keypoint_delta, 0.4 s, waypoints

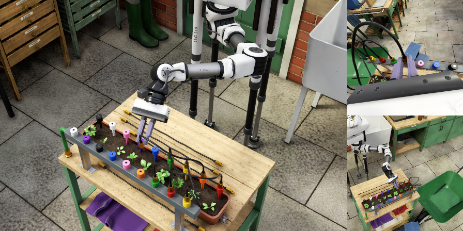R -109 1053 912, -29 59 -75, -94 -3 34, 13. Base. Camera 2199, -1 72 70, 100 1 0

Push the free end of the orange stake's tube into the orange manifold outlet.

R503566470454470497480471495
